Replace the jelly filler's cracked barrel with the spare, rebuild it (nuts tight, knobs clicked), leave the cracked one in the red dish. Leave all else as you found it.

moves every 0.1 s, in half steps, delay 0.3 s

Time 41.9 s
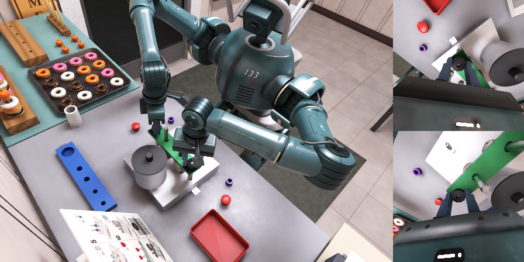C549 R479660389499600500536500407031e463586460 L509658357499600500400499494030e579605327

R498494501500388500500e485522502 L503496498499388498500e505476509
R498494501500388500500 L503496498500388500500
R498494501500388500500 L503496498500386500500
R498494501500388500500 L504496500499386498500
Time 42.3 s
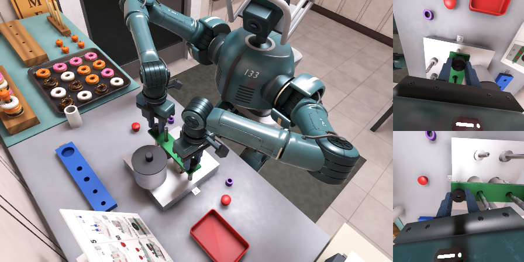C549 R479660389499600500594501465031e459592460 L509658357499600500437499422030e580601329

R498494501500388500500e488520500 L504494500499388498500e503472514
R498492501500388500500 L504494500499388498500
R498492501500388500500 L504494500499388498500
R498492501500388500500 L503494501499386498500
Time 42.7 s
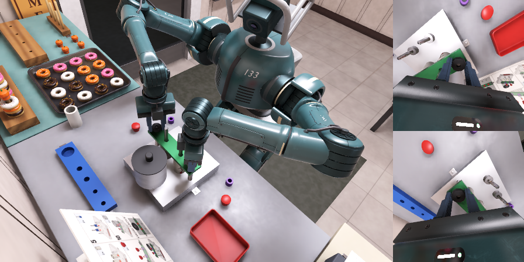C549 R479660389499600500589501546031e456598460 L509658357499600500516500401030e580597331

R497492502500386500500e493516499 L503494501499386498500e503470517
R497492502500386500500e495512498 L503492501500388500500
R497492502500388500500e495514498 L503492501500388500500
R497490502500388500500e495516498 L503492501500388500500
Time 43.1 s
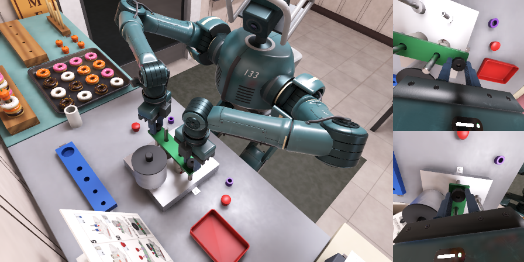C549 R480660389499600500526500597031e453603459 L509658356499600500584501446030e581592333

R497490502501388502500e495518496 L503492501500386500500
R497490502500388500500e496514497 L501492502500386500500
R497490502500396500500 L501490502500394500500
R497490502498434501500 L500490500500434500500
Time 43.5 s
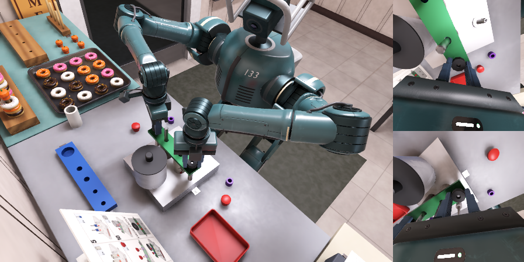C549 R480660389500600500446500584031e452607459 L509658357499600500597501525030e581586337

R497490502498476501500 L500490500500476500500
hold
hold
R501500502500500500500 L501498502500500500500
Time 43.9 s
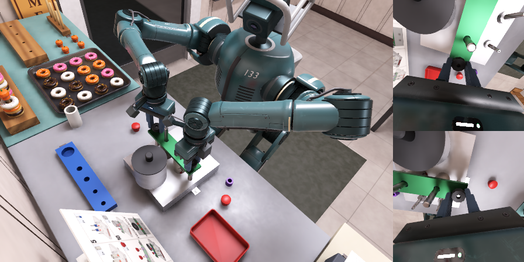C549 R480660389500600500408499538031e451609458 L509658357499600499565501576030e581582341

hold
hold
hold
R500500500500500500500 L500500500500500500500
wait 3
R500500500500508500510 L500498500500508500510
R498496501500548500507 L500496500500548500508
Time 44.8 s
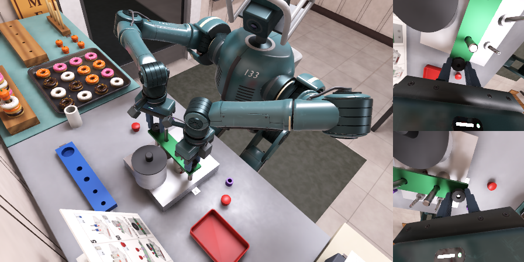C549 R480660389499600500407499537031e451610458 L509658357499600499564501577030e581582340

R497492502500590500500 L500494500500590500500
R498494501500608500500 L500496500499608498500
R500498500500612500500e506478503 L500498500499612498500
R500500500500612500500 L500500500500612500500
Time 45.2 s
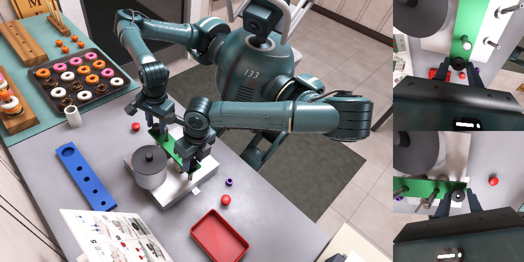C549 R479659389499600500425499566038e452608459 L509658357499600500586501551038e581585338

R500500500500612500500 L500502500500612500500e500522484
R502500499500612500500 L501502502500614500500
R500500500500612500500 L499500503500614500500
R500500500500612500500e511474503 L500500500502612499500
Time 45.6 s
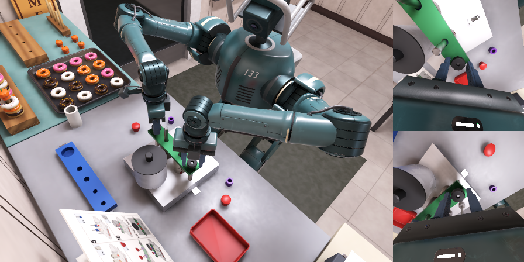C549 R479659389499600500498500600038e453604459 L509658356499600499596501471038e581591334

R500500500500612500500 L499502498500612500500
R502500499500614500500 L500502500500612500500e498518492
R500500500500614500500 L501502502500612500500
R500500500500612500500 L500500500500612500500
